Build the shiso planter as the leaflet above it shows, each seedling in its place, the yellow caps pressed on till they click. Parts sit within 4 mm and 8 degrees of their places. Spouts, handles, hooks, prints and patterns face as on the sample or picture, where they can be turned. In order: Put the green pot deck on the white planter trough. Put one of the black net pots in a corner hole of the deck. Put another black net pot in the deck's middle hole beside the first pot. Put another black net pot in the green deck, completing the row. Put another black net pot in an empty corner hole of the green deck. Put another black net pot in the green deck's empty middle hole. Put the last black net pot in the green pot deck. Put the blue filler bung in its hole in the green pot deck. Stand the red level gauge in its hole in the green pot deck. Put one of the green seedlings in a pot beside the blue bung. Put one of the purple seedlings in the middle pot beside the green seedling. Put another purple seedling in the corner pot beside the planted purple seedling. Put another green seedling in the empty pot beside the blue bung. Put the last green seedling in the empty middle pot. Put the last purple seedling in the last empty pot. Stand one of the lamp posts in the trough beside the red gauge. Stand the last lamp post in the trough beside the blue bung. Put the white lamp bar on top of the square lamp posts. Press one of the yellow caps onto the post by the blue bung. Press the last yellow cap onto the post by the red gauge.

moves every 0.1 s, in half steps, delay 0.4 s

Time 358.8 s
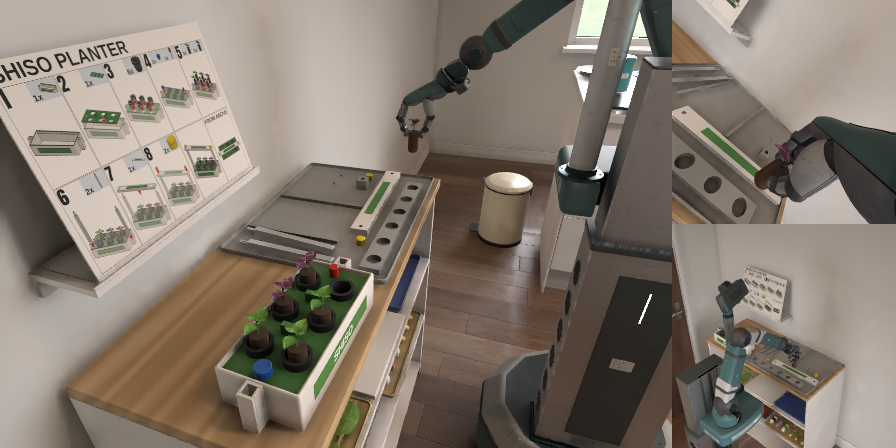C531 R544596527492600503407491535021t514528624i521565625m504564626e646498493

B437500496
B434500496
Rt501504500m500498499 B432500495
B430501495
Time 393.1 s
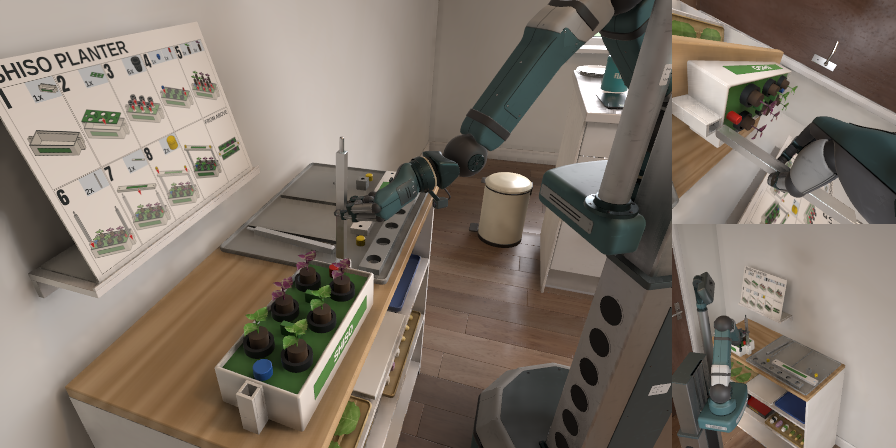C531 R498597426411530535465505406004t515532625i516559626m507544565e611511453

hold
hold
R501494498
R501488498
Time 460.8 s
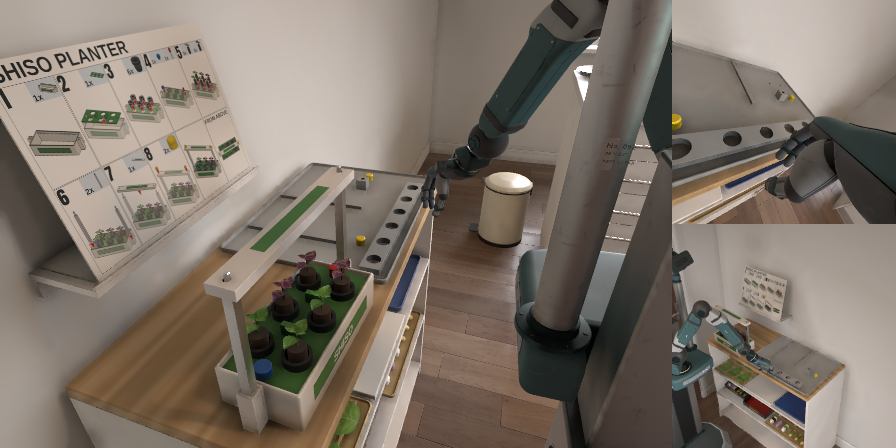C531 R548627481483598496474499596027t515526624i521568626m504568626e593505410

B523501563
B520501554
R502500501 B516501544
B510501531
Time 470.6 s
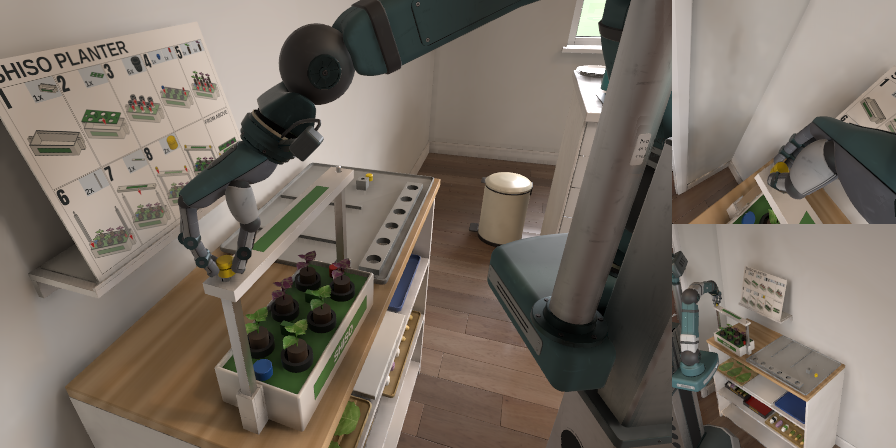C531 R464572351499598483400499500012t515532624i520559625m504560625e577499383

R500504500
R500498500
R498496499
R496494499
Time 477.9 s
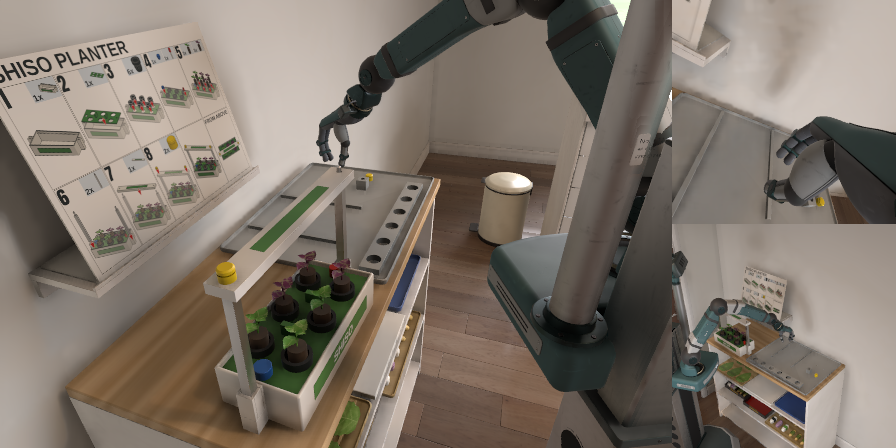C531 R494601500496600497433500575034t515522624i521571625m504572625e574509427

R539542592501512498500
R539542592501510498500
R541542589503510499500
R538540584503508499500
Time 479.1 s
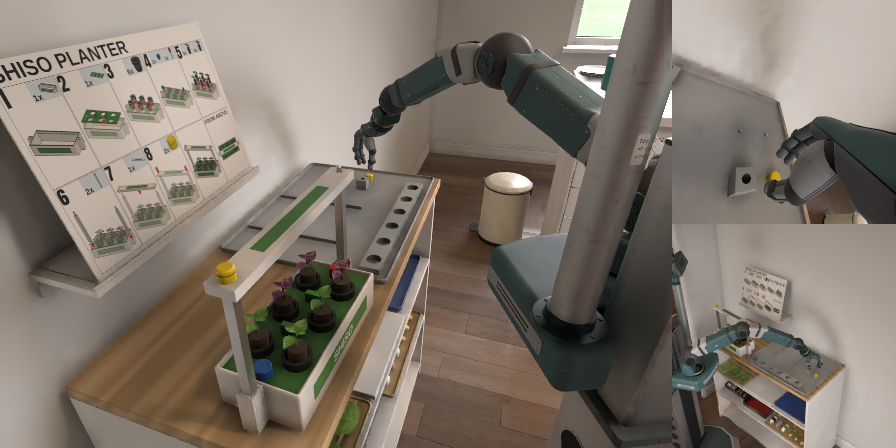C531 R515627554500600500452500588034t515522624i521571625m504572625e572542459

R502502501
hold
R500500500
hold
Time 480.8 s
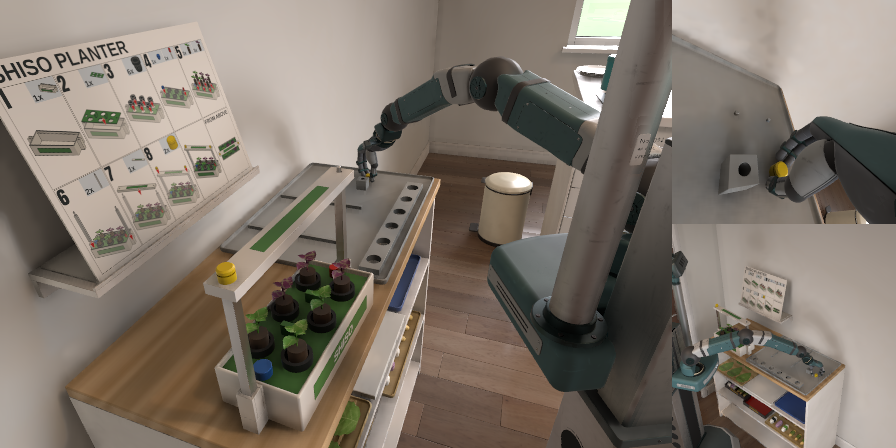C531 R517639558500600500453500588024t515528624i521567625m504567625e572552463

Rt500496501i500497501m500501500
Ri500495500m500502500
Ri500494500
Ri500494500
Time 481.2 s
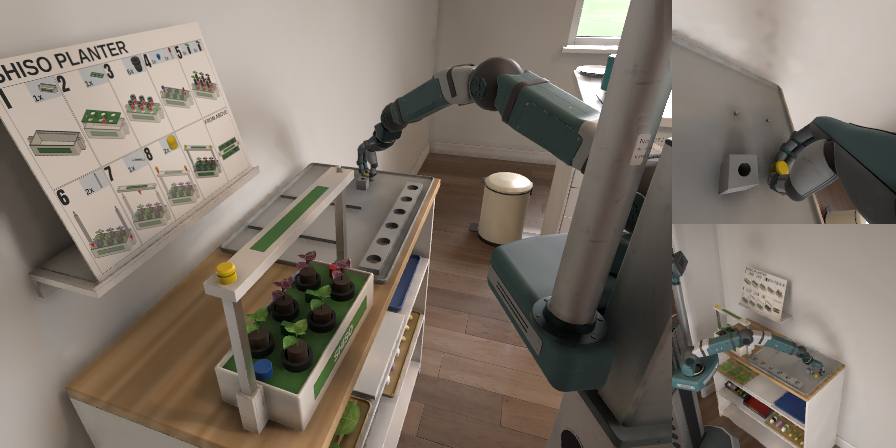C531 R517639558500600500453500588017t515531624i521564625m504563625e572552463

Ri500494500
hold
Rt500507498i500496498m500498499
Rt501511497i500495497m500497499
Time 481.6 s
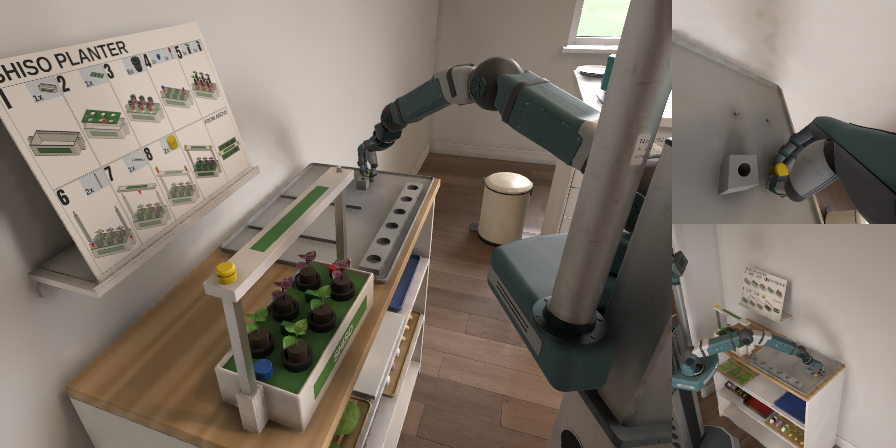C531 R517639558500600500453500588019t515528624i521559626m504565625e572552463

Rt501511498
hold
Rt501507499i499493498
Rt501508498i499492497m500498499
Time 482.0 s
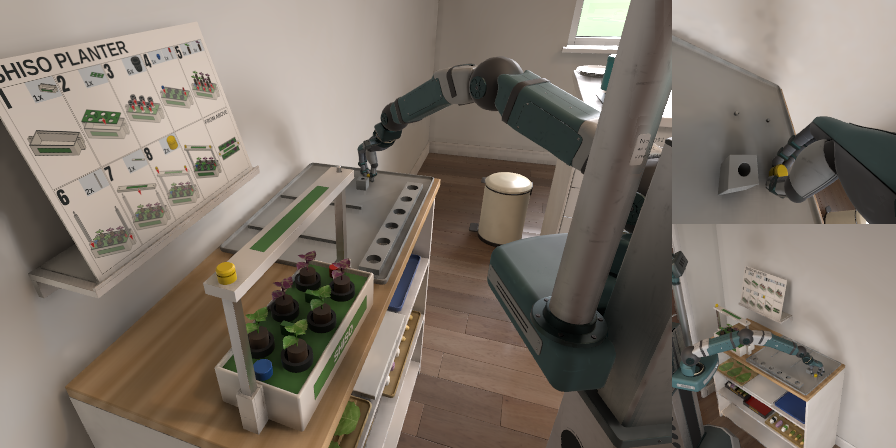C531 R517639558500600500453500588016t515529624i521556625m504563624e572552463

Rt502510497i499491497
Rt502511497i499490496m500497499
R501494498t502512497
R501486498i499490496
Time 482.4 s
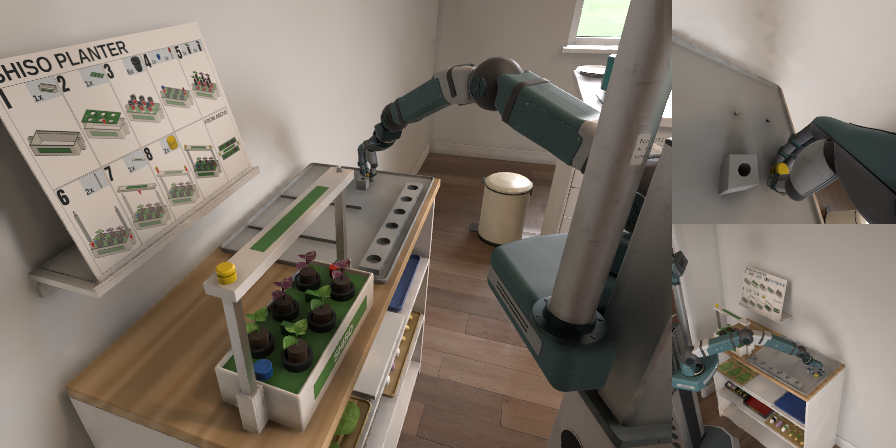C531 R517639558500600500453500588014t515531624i522557625m504563624e572552463

R500472489t502513496m500497499
R496458475500498500500i499490496
R492444457500496500500t502514496i498489496m500496499
R489438437500494500500
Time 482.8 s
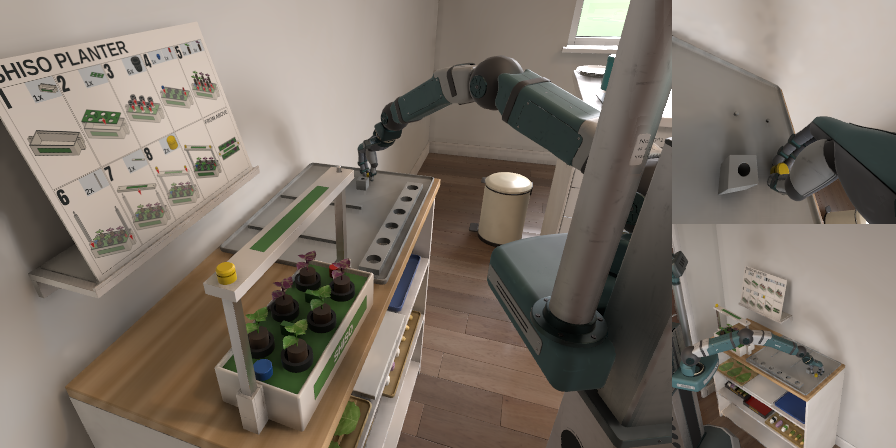C531 R517639558500600500453500588013t515531624i522556625m504562624e572551463

R487436423500492500500t502513496m501495498
R485440416500490500500i500495498m501493497
R484444414498490499500t500511496m500495498
R483446411498490499500m500495499
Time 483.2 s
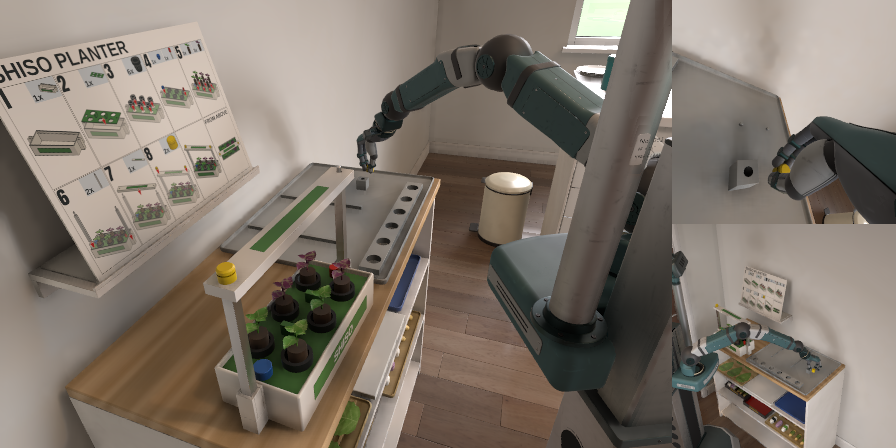C531 R516627549500600500451499587004t516537623i520548622m504563625e573537456

R481446409498490499500t500511496i500495498
R483448409498490499500m500494498
R481450409498488499500i499494498m500493498
R481452409498488499500t501512496
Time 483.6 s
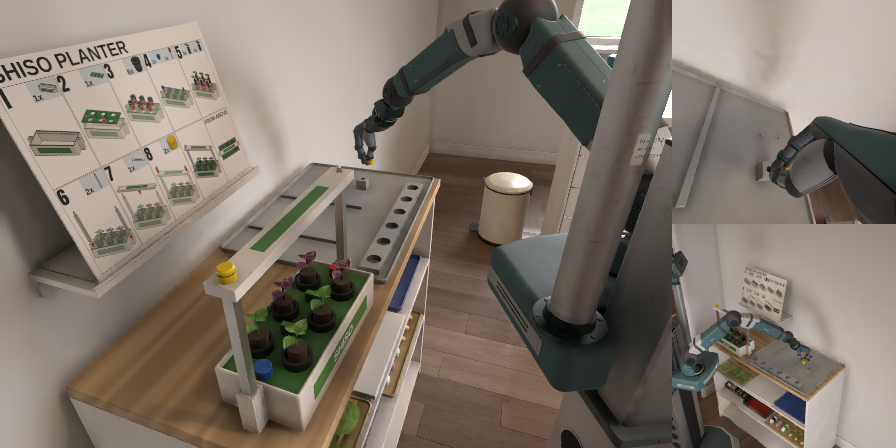C531 R513615531500600501444499583001t517538622i521548622m504562624e575520444

R482454407498488499500i499493498
R480454406498486499500
R478454405498486499500t501513496i499492497m501493497
R480454406498486499500
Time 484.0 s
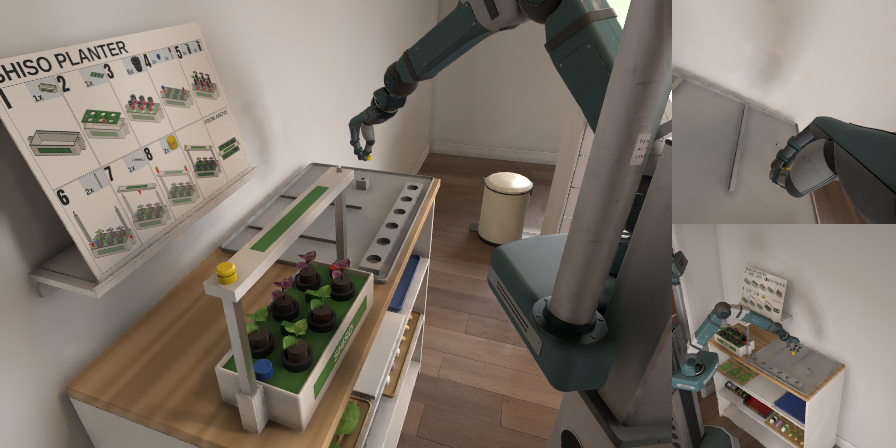C531 R510604511500600501438499578001t516538622i521548623m504561625e579508430

R481454404498484499500t501514495
R481454404500484500500t501515495i500492497
R479456403500484500500
R479456403498482499500m500492497
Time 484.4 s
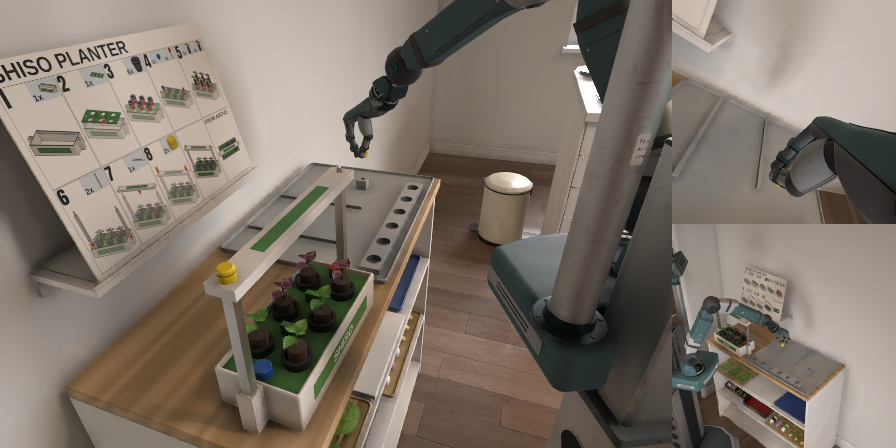C531 R507594491500600500430500571001t516538623i520547624m504560625e585500417

R479456403498482499500i499491496
R479456403498482499500t501515494
R479456403498480499500t501516494
R480458402498480499500
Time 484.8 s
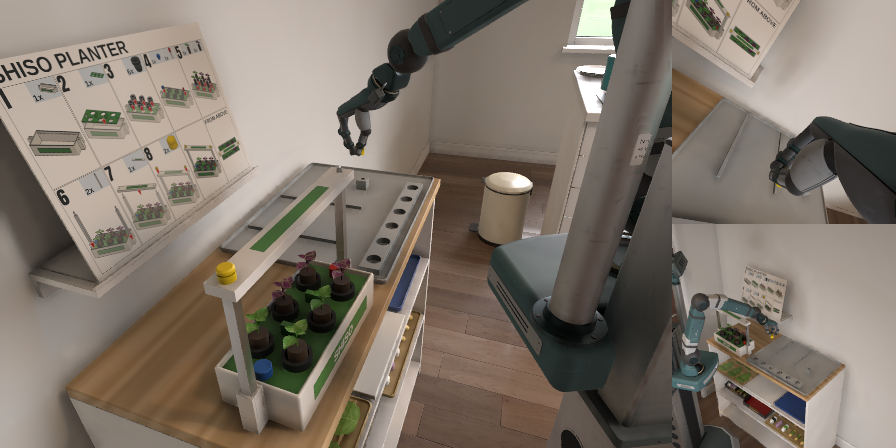C531 R504585473500600501423499563001t516538623i521547624m504560625e590496408

R480460406498480499500m501492497
R481462410498480499500
R482468419500482500500
R484474431500484500500
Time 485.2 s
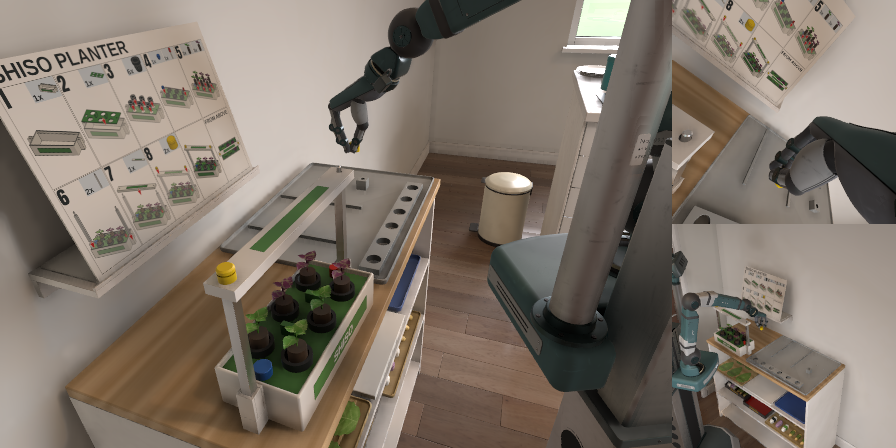C531 R501575450500600501413500550000t516538624i522546624m504560625e600493397

R486480442498488499500
R489488452498490499500
R493496466
R496504482499496502500
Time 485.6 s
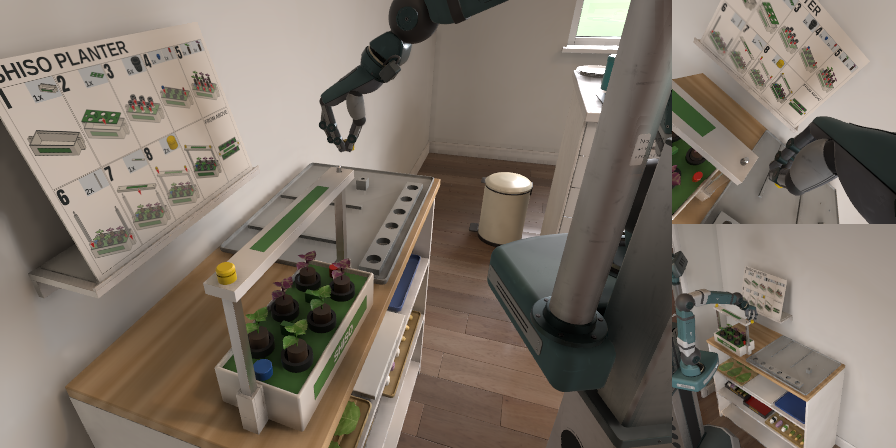C531 R498569435500600501408500539000t516538624i522546624m504559625e604492394

R497506490
hold
hold
R500500500
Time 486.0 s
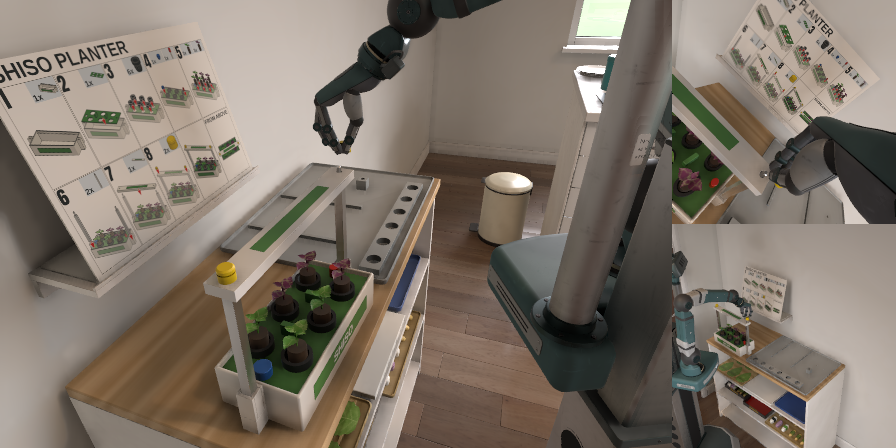C531 R497567427500600500406500533000t516538624i522546624m504559625e606492392

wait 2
R496500494500498500500
R492502487500496500500
R490502480500494500500
R488502474500494500500
R486502474498494499500
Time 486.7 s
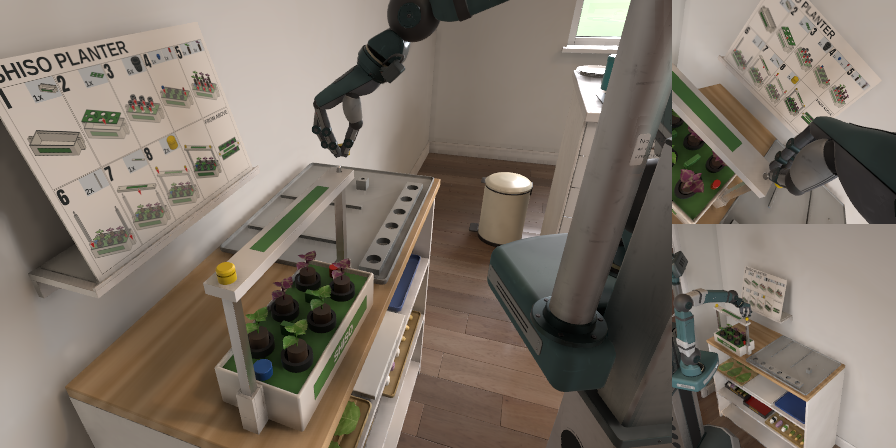C531 R497567426500600500405499533000t516538624i522546624m504559625e606492392

R486502474498494499500
R486504474500492500500
R490508475
R493516483500496500500
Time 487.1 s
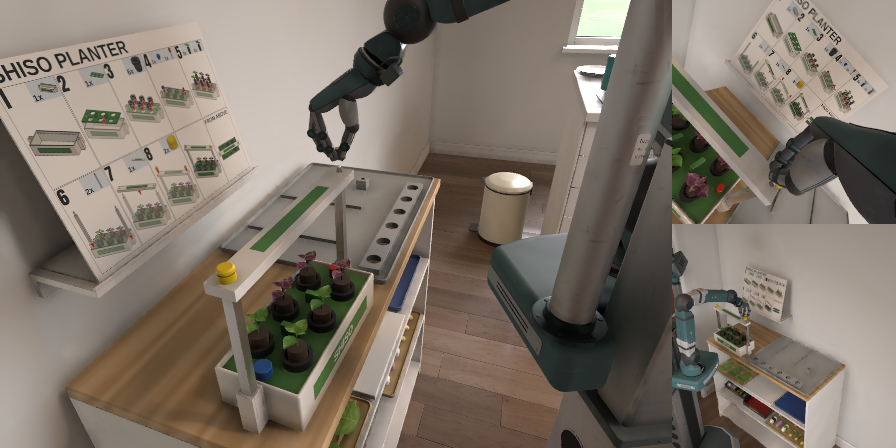C531 R495568422500600500404500529000t516538624i522546624m504559625e605492392

R497522490
R497520497
R498516499
R501512498
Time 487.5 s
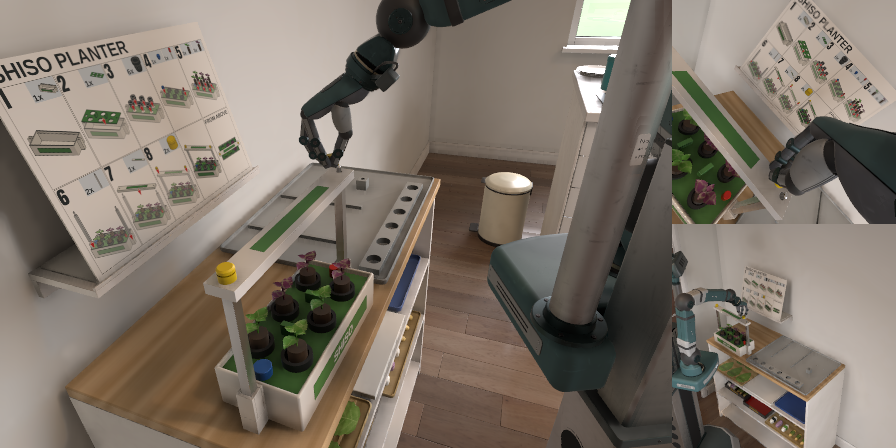C531 R492569417500600500403500525000t516538624i522546624m504559625e603492393

hold
R500502500
hold
hold
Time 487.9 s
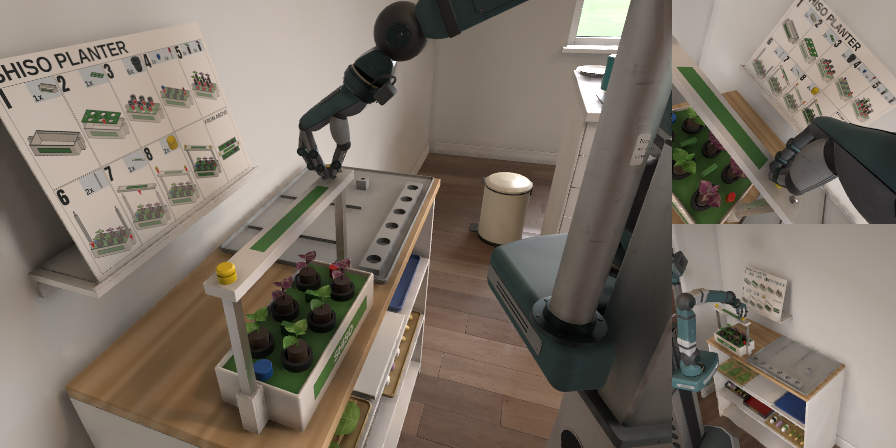C531 R491573416500600500403500524000t516538624i522546624m504559625e602492393

hold
R502500501
R502502501
hold
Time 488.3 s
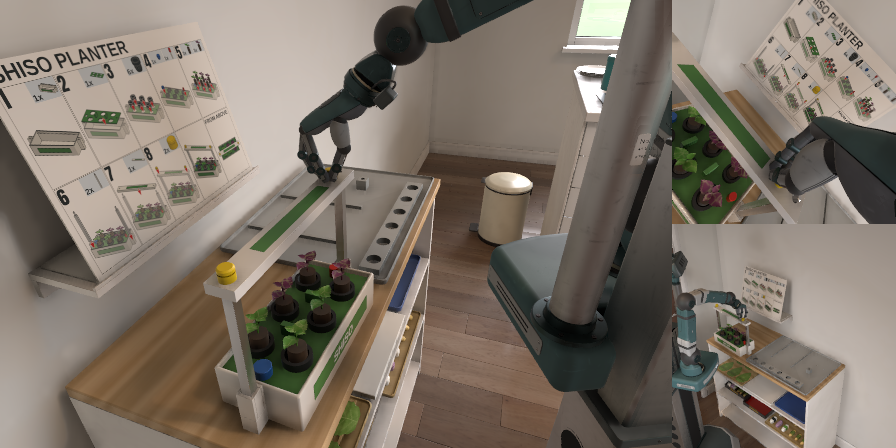C531 R491574416500600500403500524000t516538624i522546624m504559625e601492393

Rt500512496i498494497m500494498
Rt500504499i499498499m500498499
Rt500499500i500501500m500501500
Rt500497500i501503500m500503500
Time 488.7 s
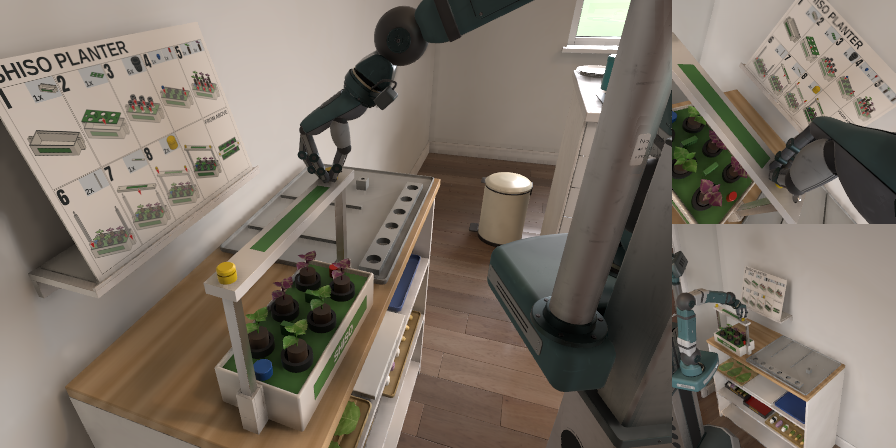C531 R491574416500600500403500524000t516538624i522546624m504559625e601492393

Rt500496500i501505500m500505500
Rt500489500i502517501m500511499
Rt499489500i501521502m500510500
Rm500505500
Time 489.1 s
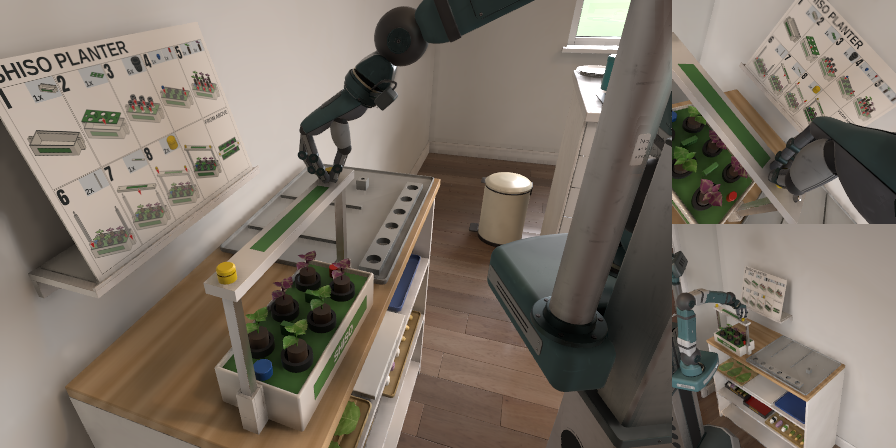C531 R491574416500600500403500524003t516536624i522547624m504561625e601492393

Ri498508500
Ri497503500
hold
hold
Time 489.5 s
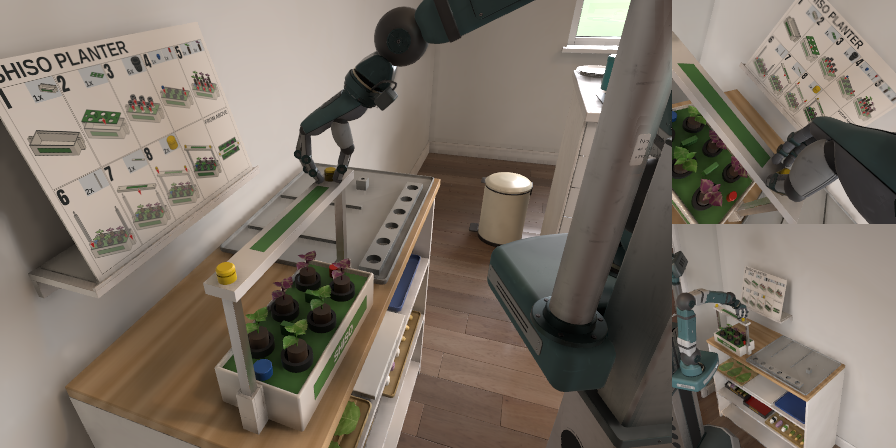C531 R491574416500600500403500524024t516527624i524561625m504570625e601492393

R502500505
R506498508500502500500
R507498511500504500500
R507500511
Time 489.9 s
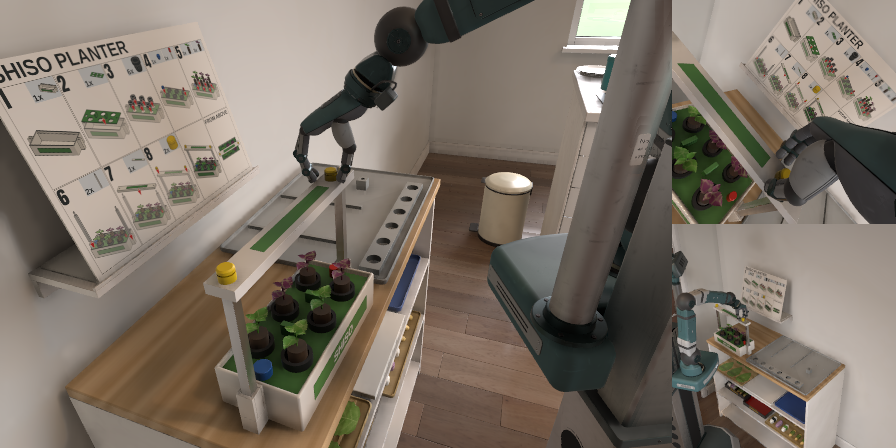C531 R491574416500600500403500524032t515523624i521570626m504571625e601492393

R506500508500502500500
R502500505
R501500503
hold
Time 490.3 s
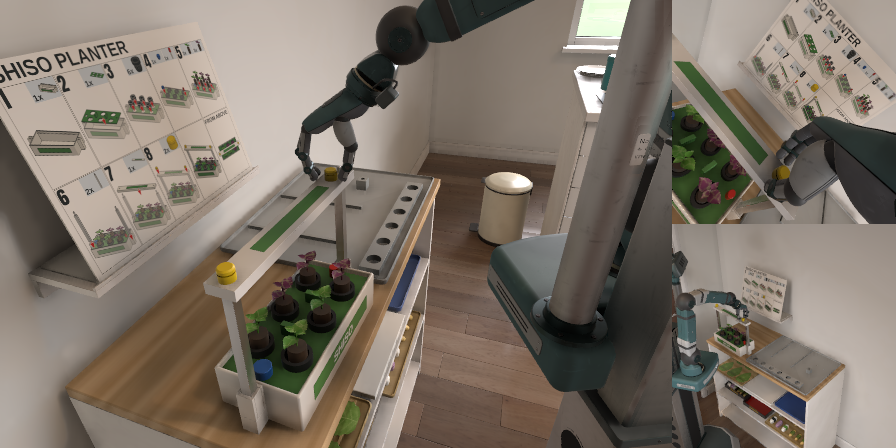C531 R492574418500600500403500525032t515523624i521570626m504571625e602492393

hold
R501500503t500501500i500498499
R502500505500502500500t500505500i500495499m500498500
Rt500504500i500496500m500495500
Rt500499500i500501500m501500500
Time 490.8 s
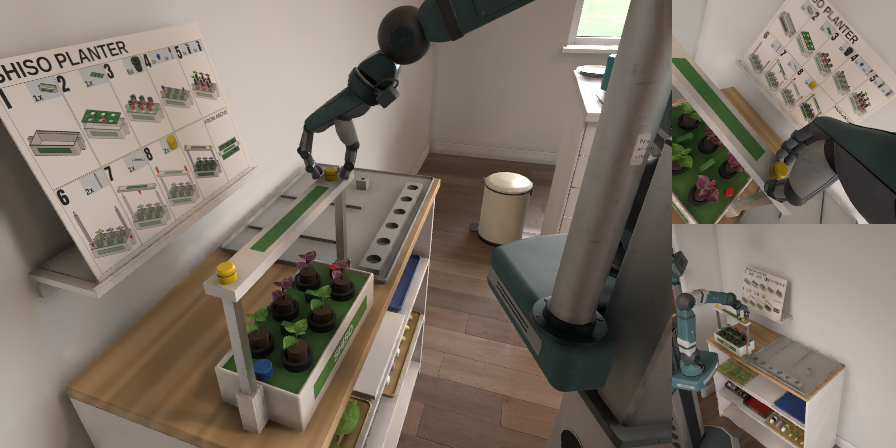C531 R493574419500600500403500526032t515523624i521570626m504571625e602492393

Rt500503500i500499500m500499500
Rt500501500i500499500m500498500
Rt500503500i500498500m500498500
Rt500506499i500495499m500497499
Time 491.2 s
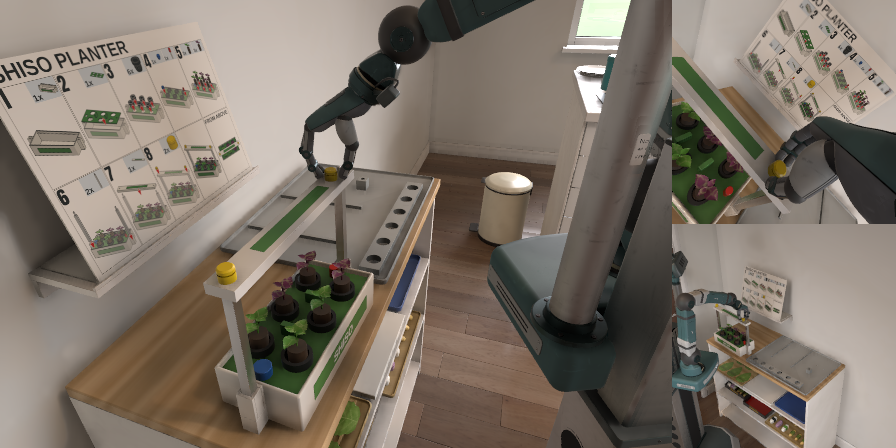C531 R493574419500600500404500527025t515527624i521566625m504568625e602492393

Rt500501500i500499500m500499500
Rt500504499i500498499m500498499
Rt500507498i500496499m500498499
Rt500504499i500497500m500499500
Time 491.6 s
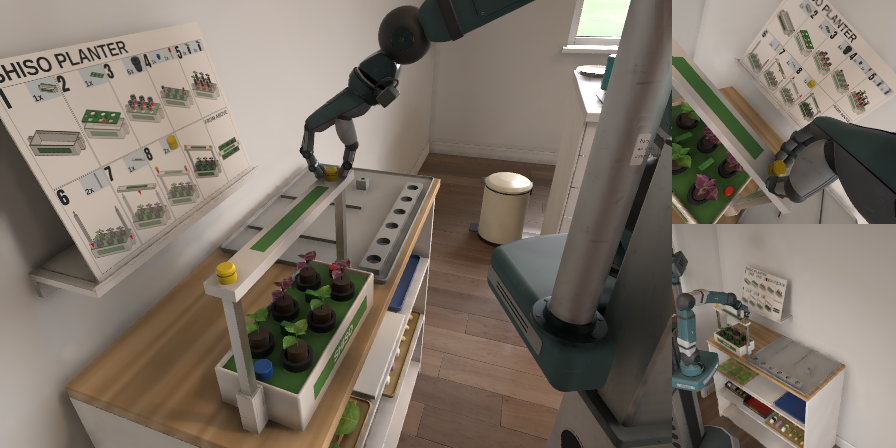C531 R493574419500600500404500527023t515528624i521566625m504567625e602492393

Rt500501500i500498500
Rt501501500
Rt501502500i500497499m500499500
Rt501503500
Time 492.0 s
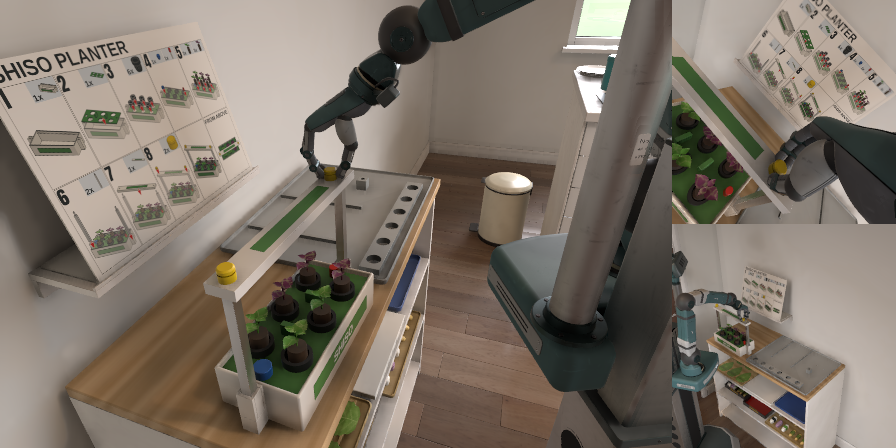C531 R493574419500600500404500527017t515532623i521564625m504564624e602492393

Rt501504499i500497499
Ri500496499m500499500
Rt501504499
Rt501504499m500499500
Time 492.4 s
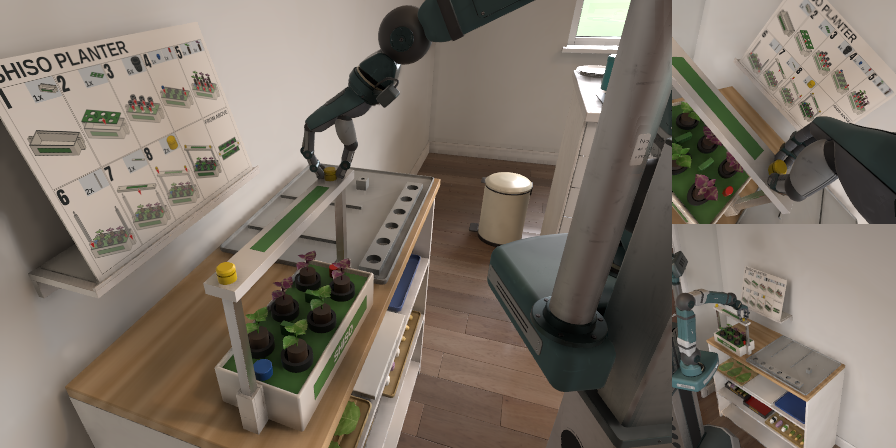C531 R493574419500600500404500527017t515531624i521563625m504564625e602492393

hold
Rm500499500
Rt501505499i499495499
R500498500
R500490500t501506499
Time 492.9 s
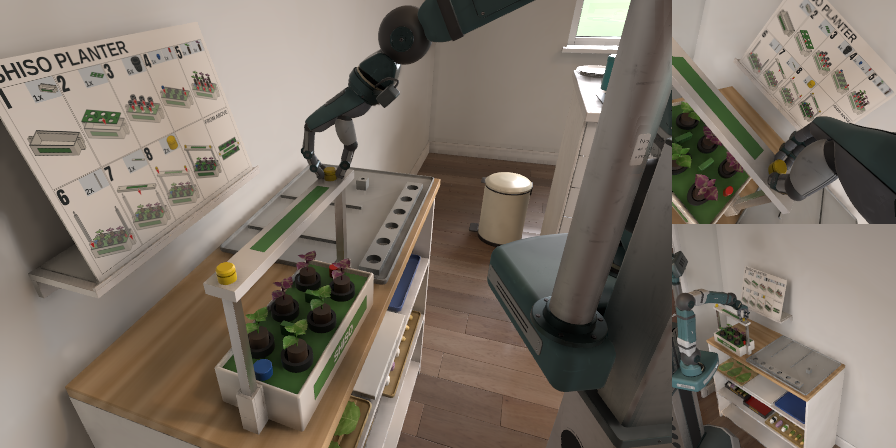C531 R493574419500600500404500527016t515532623i522563625m504563625e602492393

R501484503m500499500
R504480508500502500500i500494499
R508482513500504500500m500498500
R512490521500506500500
R514498526500506500500
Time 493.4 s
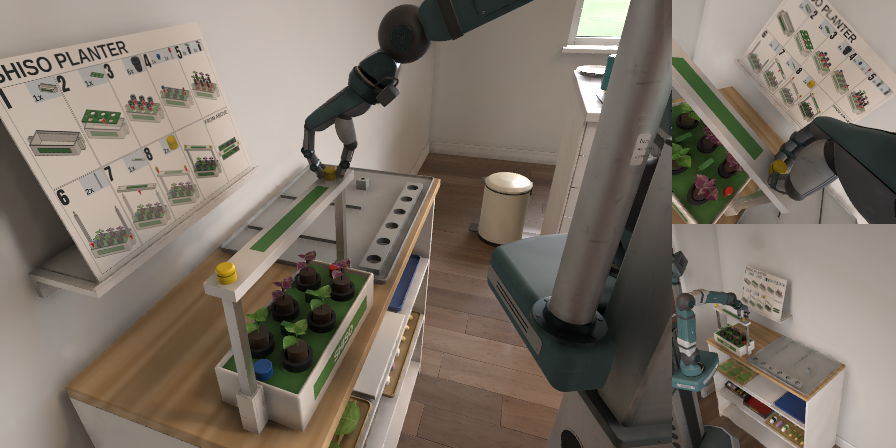C531 R493573419500600500404500527015t515532624i521563625m504562625e603492393

R513502524500506500500
R512502521500506500500
R508500513
R504500508
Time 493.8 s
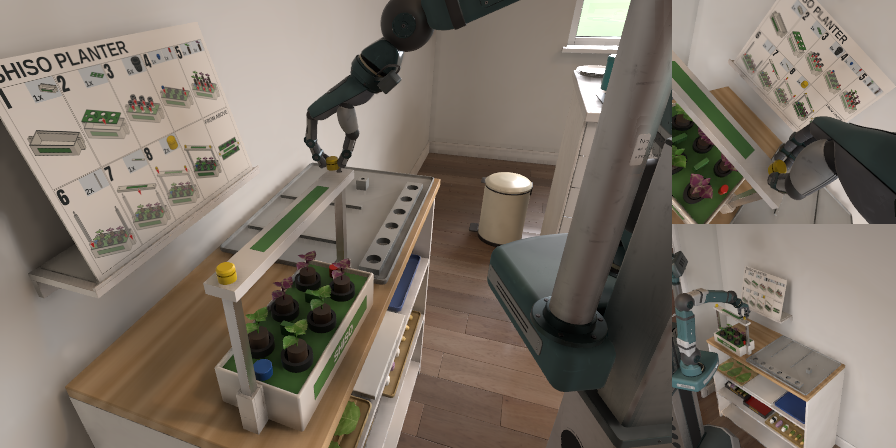C531 R495570423500600500405500530015t515532624i521563626m504561625e604492393

R502500505
hold
hold
hold
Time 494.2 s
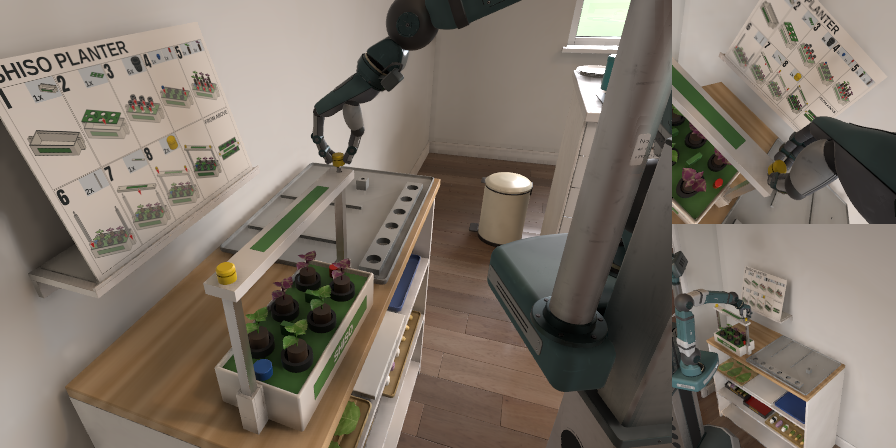C531 R497570426500600500406500533015t515532624i521563626m504561625e605492393

R499502502
R499504502
R499504502
R502504501
R502506501
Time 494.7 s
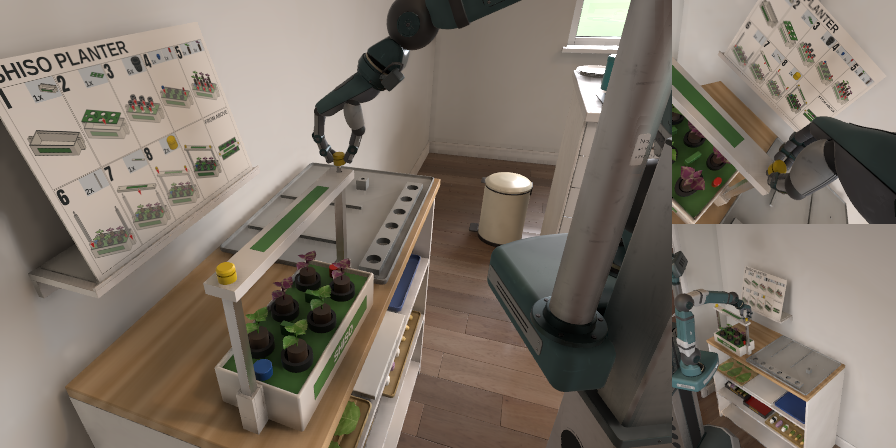C531 R497570427500600500406500533015t515532624i521563626m504561625e605492393

R500506500
R500508500
R500508500500500500500
R502508501t502508498i499493498m500499499
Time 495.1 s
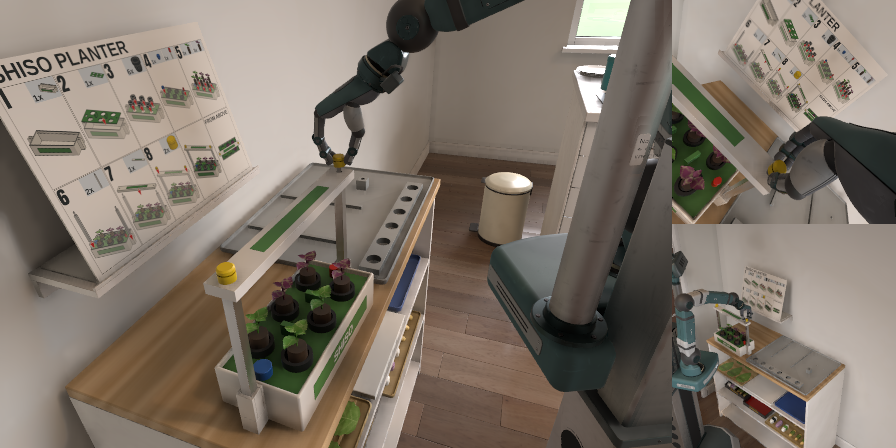C531 R497572427500600500406500533015t515532624i521563626m504561625e605492393

Rt503509498i499492498
R500508500
R500508500m500499500
Rt502509498
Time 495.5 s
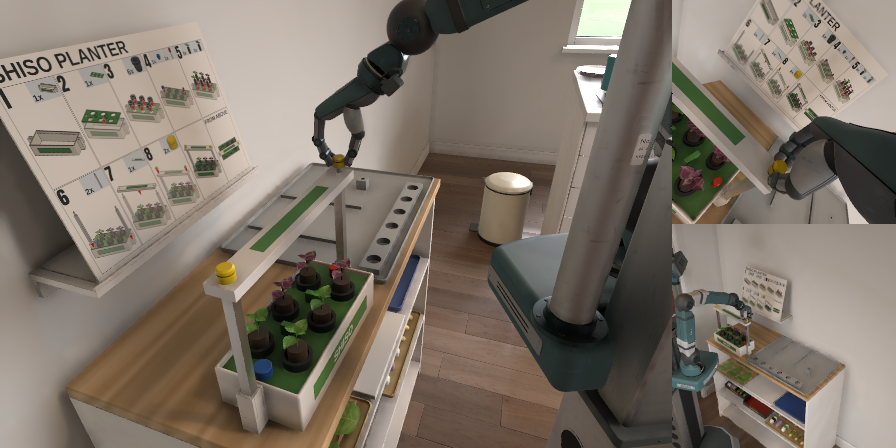C531 R497572427500600500406500533015t515532624i521562625m504561625e604492393

hold
hold
R500502500
R500496500
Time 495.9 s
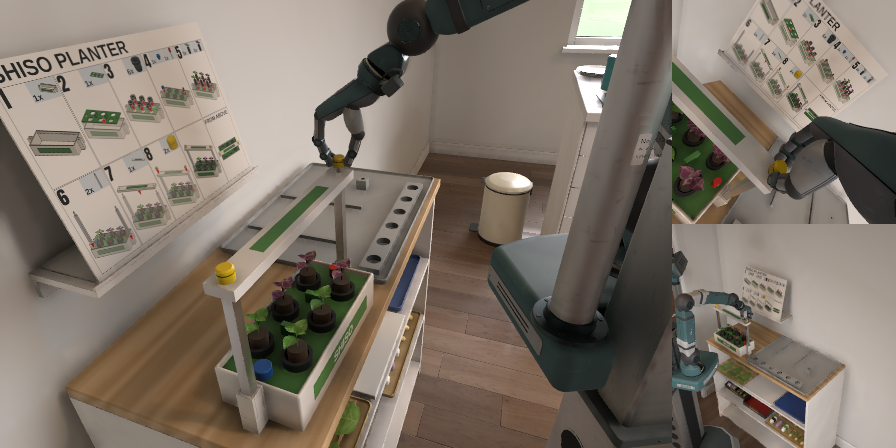C531 R497572427500600500406499533014t516532624i521562625m504560625e604492393

R500496500
R501496498t502507498i500493498
Rt501506499i500494498m500501500
hold
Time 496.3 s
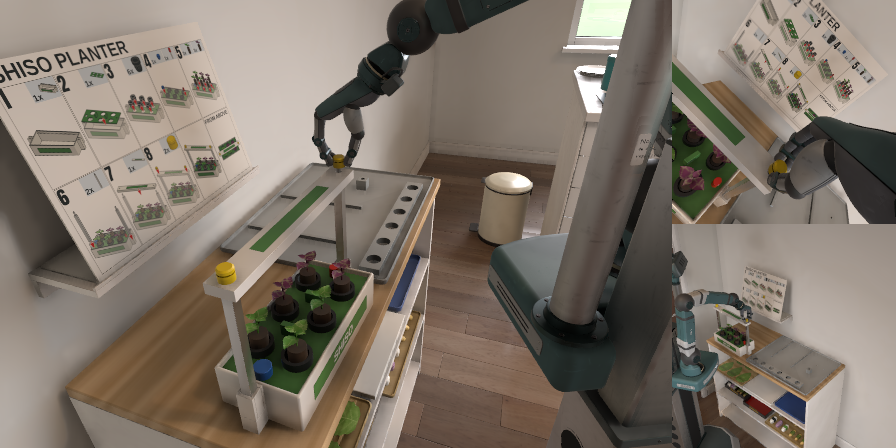C531 R497572427500600500406500533014t516532624i521562626m504561625e604492393

hold
R500502500t501503499i499496499
R500504500m500499500
R500506500
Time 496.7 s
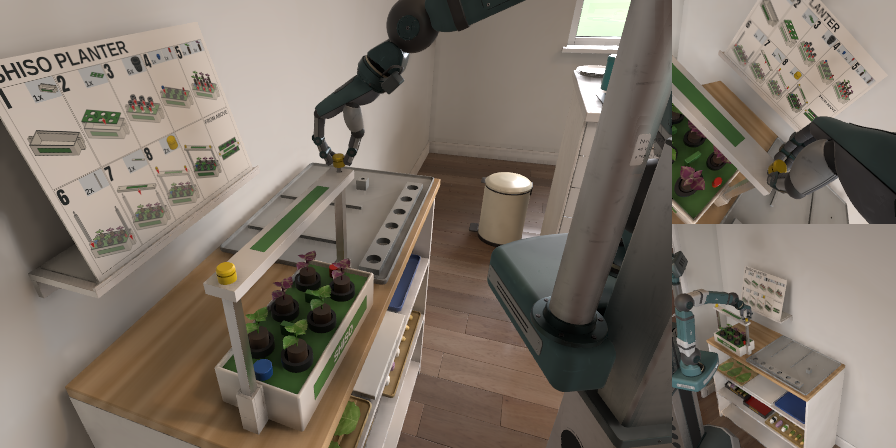C531 R497571427500600500406500533015t516532624i521563626m504561625e605492393

R500506500
R500506500
R500506500
hold
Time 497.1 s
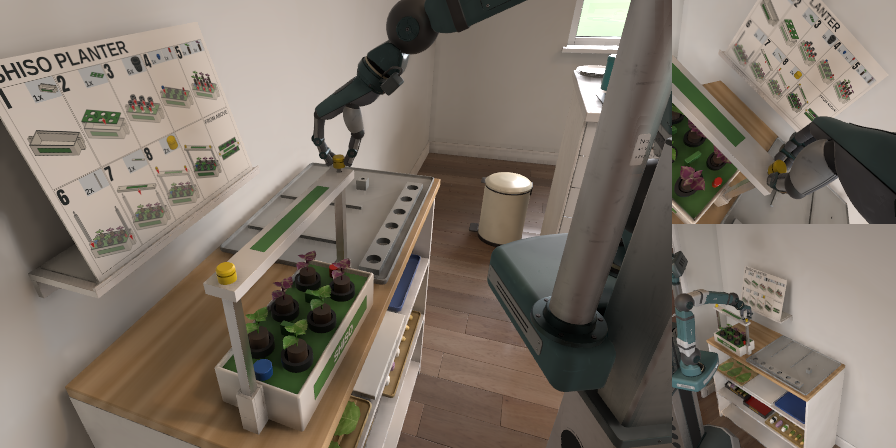C531 R497572427500600500406500533016t516531624i521563626m504561625e604492393

hold
hold
R500504500t501508498i500494498m500499499
R500508500t501509498i500493498
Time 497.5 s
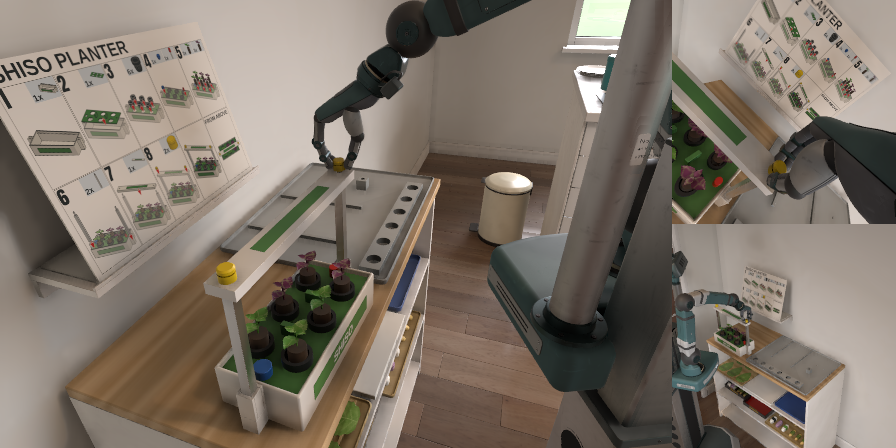C531 R497573427500600500406500533016t516531624i520563626m504561625e604492393

R500508500t501509498i500492498m500498500
R503506499t501511497i500491497m500498499
R503506499t502513496i500490497m500497499
R500508500t502515495i499488496m500497499
Rt502517494i499487496m500497499
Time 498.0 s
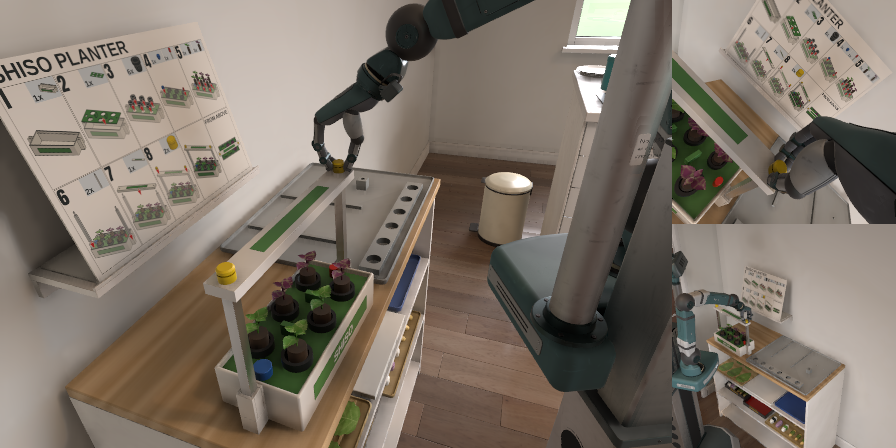C531 R496574427500600500406500533015t516532624i521562625m504561624e604492393

Rt503519494i499486495m500496499
Rt503520493
hold
Rt502515495i499489496
